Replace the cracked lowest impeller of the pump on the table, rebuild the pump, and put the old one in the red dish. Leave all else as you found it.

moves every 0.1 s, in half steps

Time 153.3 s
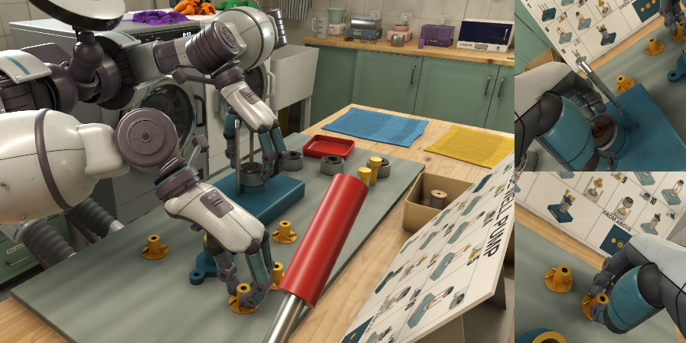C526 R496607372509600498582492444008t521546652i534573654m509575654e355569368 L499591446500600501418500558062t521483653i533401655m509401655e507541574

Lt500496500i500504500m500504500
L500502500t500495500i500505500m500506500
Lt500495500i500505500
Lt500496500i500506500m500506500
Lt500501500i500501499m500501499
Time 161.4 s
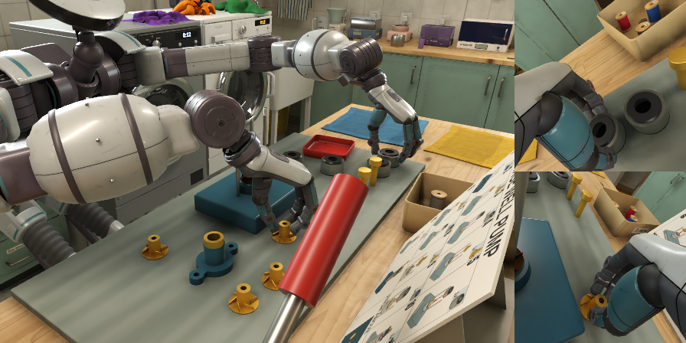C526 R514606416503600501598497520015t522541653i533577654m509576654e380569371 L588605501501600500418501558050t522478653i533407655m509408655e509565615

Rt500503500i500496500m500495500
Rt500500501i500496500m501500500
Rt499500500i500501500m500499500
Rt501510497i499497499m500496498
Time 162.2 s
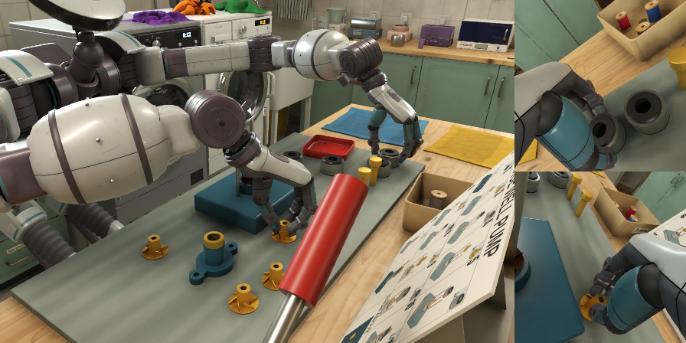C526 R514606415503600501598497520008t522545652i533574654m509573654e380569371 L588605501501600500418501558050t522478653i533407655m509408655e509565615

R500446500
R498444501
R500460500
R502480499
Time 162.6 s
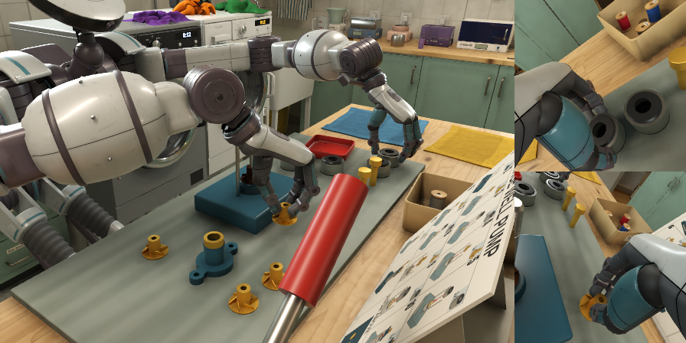C526 R514596415503600501598497520008t522545652i534574654m508572654e381565371 L588605501501600500418501558050t522478653i533407655m509408655e509565615

hold
hold
R489490496500506500500 Lt500480496i499510498m500509497
R478480490500512500500 L500504500t500493499i500503499m500503499
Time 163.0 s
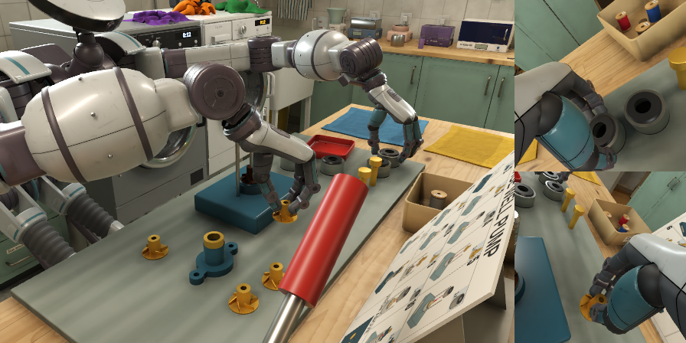C526 R513595415503600501598497519008t522545652i534574654m508572654e381565371 L588605501501600500418501558050t522478653i534407655m509408655e509565615

R465466485500518500500 Lt500501500i500499500m500499500
R459460482499520503500 L500500500
R451452481501524502500 L500478500i500499500m500499500e500484496
R448452478501526502500 L497450499t501500500i500499500e499472494
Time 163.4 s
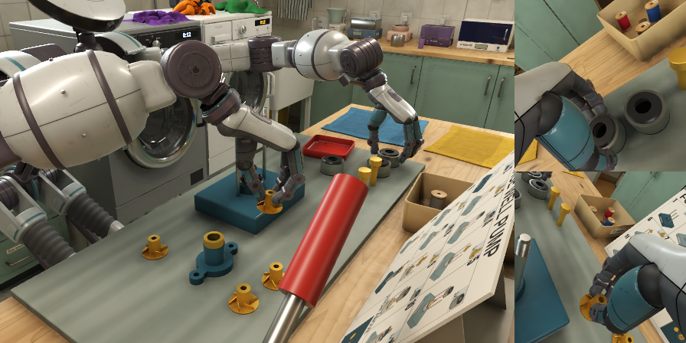C526 R505587412503600500600497505008t522545652i534574654m508572654e373562370 L588604501500600500418500558054t522480653i534405655m509406655e509564614

R443450478500526500500 L482422490t500502500i500497500m500497500e499460489
R443448476499528503500 L465414481t500504500i500495500m500495500e499458487
R444448475499528503500 L445422466i500496500e498456486
R445448477501528502500 L430436457501500502500t500502500i500498500
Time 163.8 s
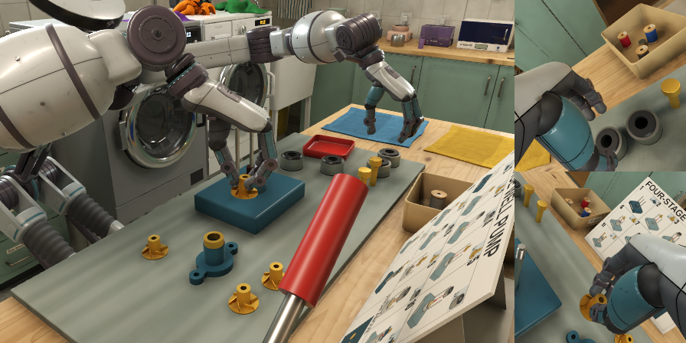C526 R494577407502600500599498485008t522545652i534574654m508572654e365558369 L582588497500600500418500558061t522483653i534401654m509402655e508556613

R445450477501526502500 L417446450
R445450477501526502500 L413446445
R445448477499526503500e483492501 L410444444501500502500e497460470
R445448477499528503500e474486501 L410446444e498458466
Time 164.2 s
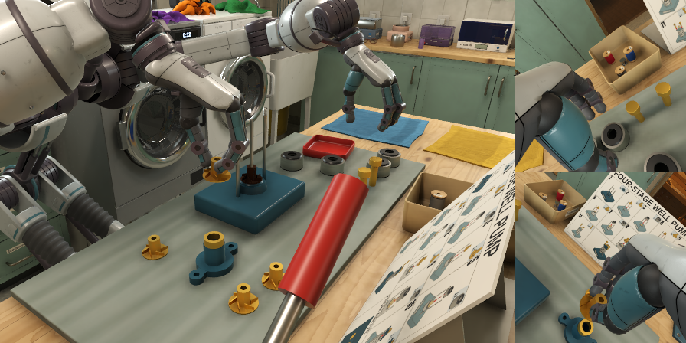C526 R483567402502600500594498467008t522545652i534574654m508572654e358556369 L565577487500600500418500558062t522483653i534401655m509401655e508549609

R445450477499528503500 L411444446e497458464
R448448478501526502500 L411444446501500502500e496460462
R453456480501522502500 L410444447e495458456
R461462483501520502500 L410446444e493456452
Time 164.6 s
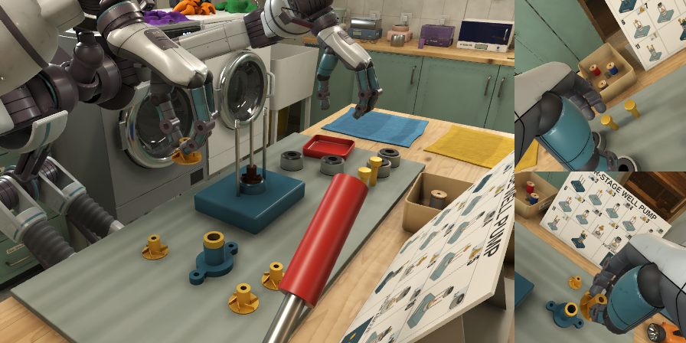C526 R472557397501600500587499451008t522545652i534574654m508572654e353554369 L547566476499600501418499557062t522483653i534401655m509401655e507541601

R470472487499516503500 L410446444501502502500e491452447
R478480490499510503500 L410448444502502504500
R489490494498506501500 L409452445
R497496497 L408458443501500502500
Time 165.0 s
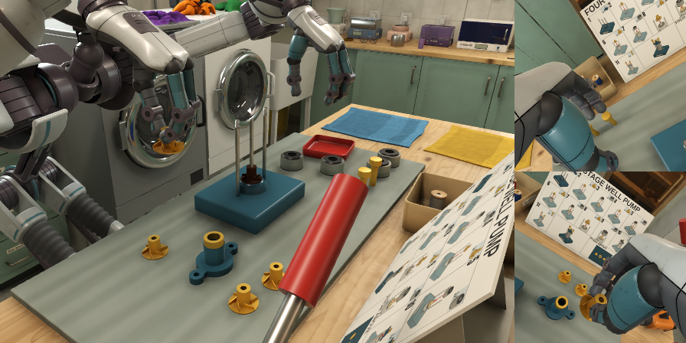C526 R468552395500600500582500443008t522545652i534574654m508572654e351553370 L529555465498600501419498558062t522483653i534401655m509401655e505532591

L404466441e484458441
Ri497487496 L404472441
L409480445501500502500
L418492452
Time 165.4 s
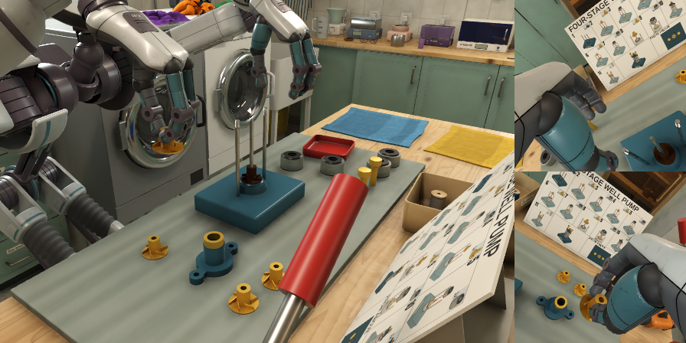C526 R468552395500600500582500443008t522545652i533574655m508572654e352553370 L510549453498600502419497558062t522483653i534401655m509401655e502525579

L435518459
L451546470e498502472
L473574484501500502500
L489588496
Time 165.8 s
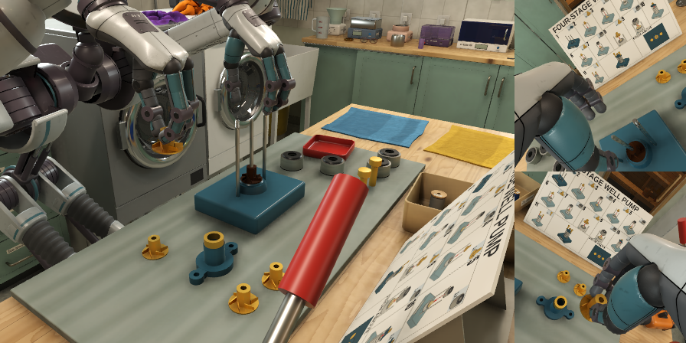C526 R468552395500600500582500443008t522545652i533574655m508572654e352552370 L499557447497600502419496558062t522483653i534401655m509401655e501525573

L500602500
L503608501e519548509
L500608500e517544508
L498598501
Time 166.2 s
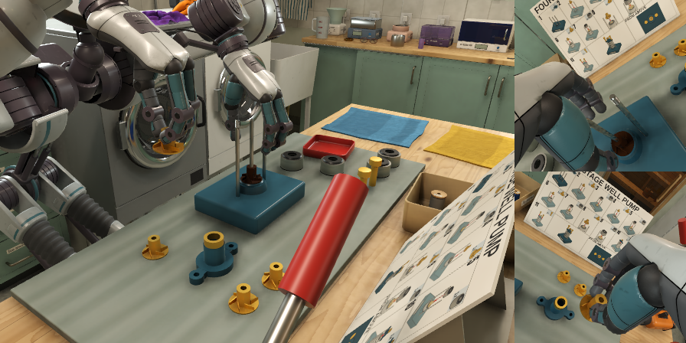C526 R468552395500600500582500443008t522545652i533574655m508572654e352552370 L499578447497600502419496558062t522483653i534401655m509401655e505535574

L498582501
L500560500
L500532500
hold
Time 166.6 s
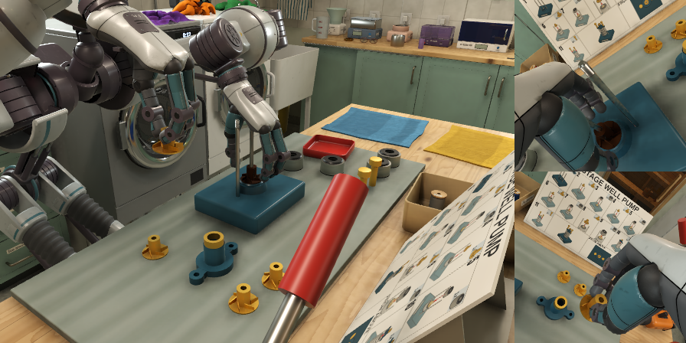C526 R468552395500600500582500443008t522545652i533574655m508572654e352552370 L499591447497600502419496558062t522483653i534401655m509401655e508542574

hold
hold
Rt501521492i498487495m500491496
Lt500496500i500503500m500504500
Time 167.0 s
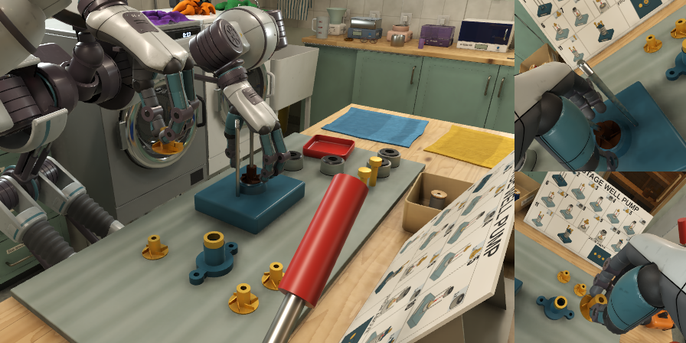C526 R468552395500600500582500443008t521545652i533574654m508572654e352552370 L499591447496600503419496558062t522483653i534401655m509401655e507542573

L500500500t500494500i500505500m500505500
Li500505500m500505500
L500500500t500496500i500505500m500505500
Lt500496500i500505500m500505500
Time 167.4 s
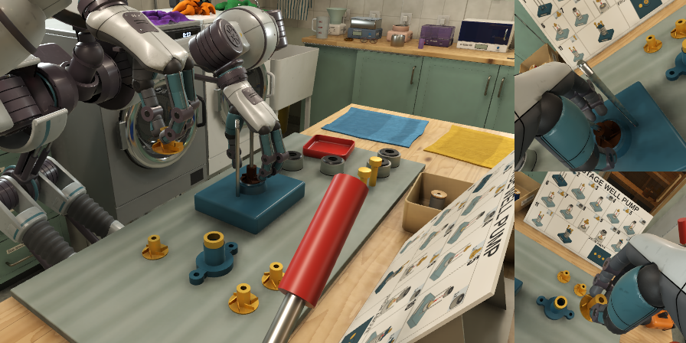C526 R468552395500600500582500443008t521545652i534573654m509572654e352552370 L499591447496600503419496558050t522478653i534407655m509408655e507542573

Li500505500m500505500
Lt500496500i500505500m500505500
Lt499496500i500505500m500505500
Lt499496500i500505500m500505500
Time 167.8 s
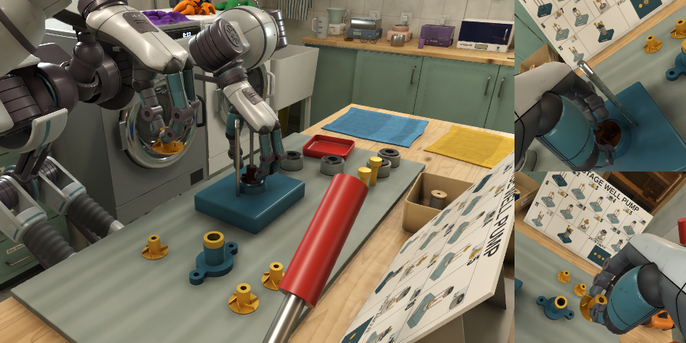C526 R468552395500600500582500443008t521545652i534573654m509572654e352552370 L499591447497600503419496558039t521473653i534413655m509414655e507542573

Lt500496500i500505500m500505500
Lt500495500i500505500m500505500
Lt500495500i500505500m500505500
Lt500495500i500505500m500505500
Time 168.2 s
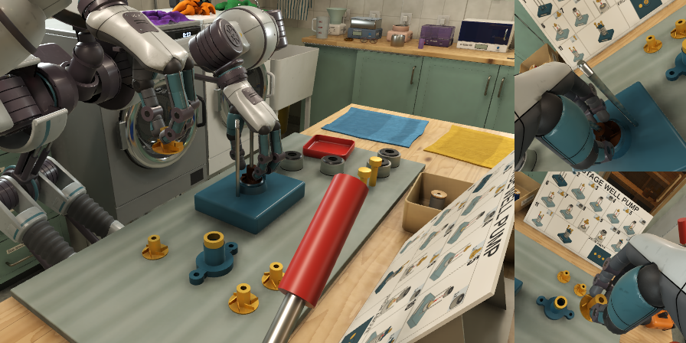C526 R468552395500600500582500443008t521545652i534573654m509572654e352552370 L499591447497600503419496558028t521468653i534420655m509420655e507542573

Lt500495500i500505500m500505500
Lt500495500i500505500m500505500
Lt500495500i500505500m500505500
Lt500495500i500505500m500505500
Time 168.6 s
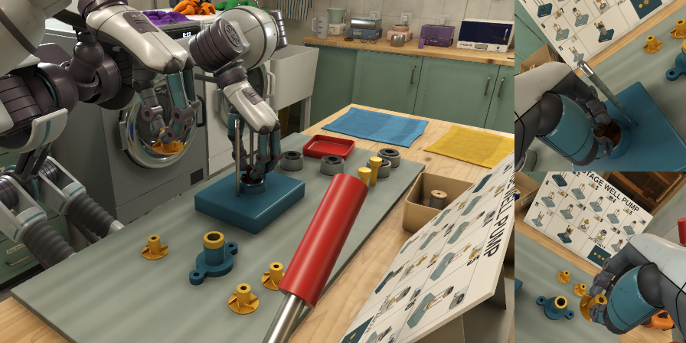C526 R468552395500600500582500443008t521545652i534573654m509572654e352552370 L499591447497600503419496558016t522462653i534425655m509426655e507542573

Lt500495500i500501500m500506500
Lt500495500m500500499
Lt500494498i499505498m499504498
Lt502482493i498512496m499509495
Lt503472489i497517494m499515493
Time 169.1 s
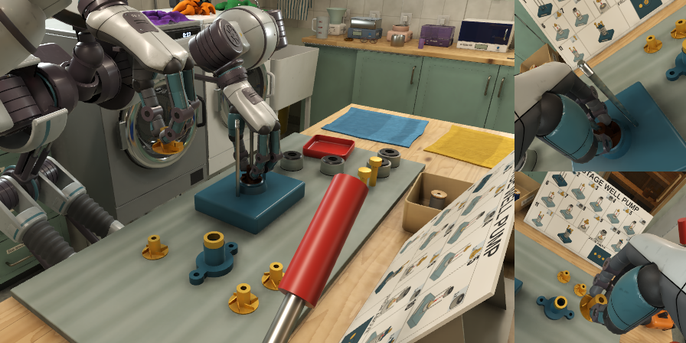C526 R468552395500600500582500443008t521545652i534573654m509572654e352552370 L499591447497600503419496558011t522459653i534426655m509428654e507542573

Lm499513494
Lt503472489
Li497516494
Li497517494
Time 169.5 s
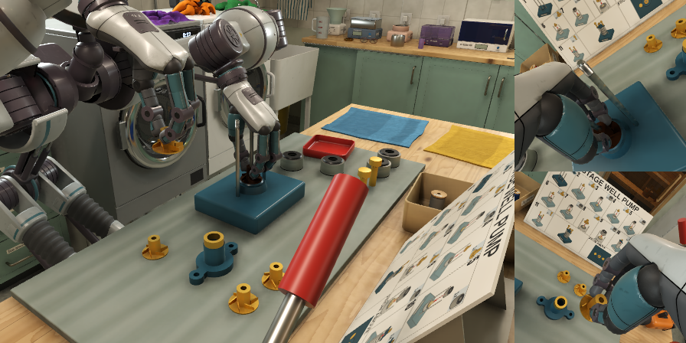C526 R468552395500600500582500443008t521545652i534573654m509572654e352552370 L499591447497600503419496558008t521457652i534426655m508432653e507542573

Rt503522492i497487495
hold
hold
L500498500t504472489i496518493
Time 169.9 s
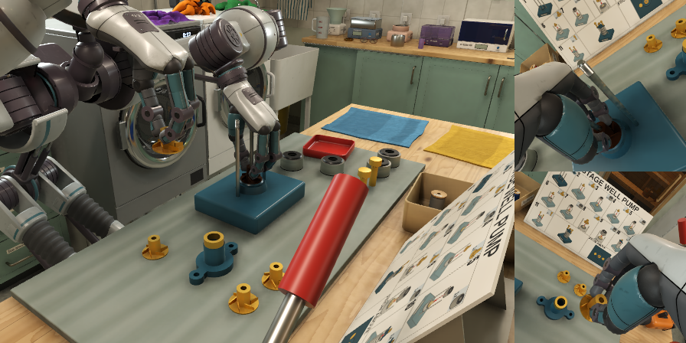C526 R468552395500600500582500443008t521545652i533574654m509572654e352552370 L499591447497600503419496558007t521457652i535427655m508432653e507542573

L500496500499500498500t504471489
L499494498497500497500t504471488
L497488499497500497500t504470487i495519492
L498482501497500497500
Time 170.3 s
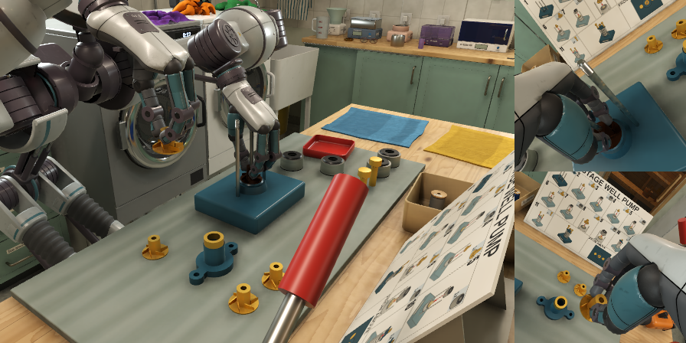C526 R468552395500600500582500443008t521545652i533574654m509572654e352552370 L499590447498600502419497558007t521457652i535427655m508432653e507542574

L497470499497500497500e494478507
L499452498497500497500
L499432498
L499414498
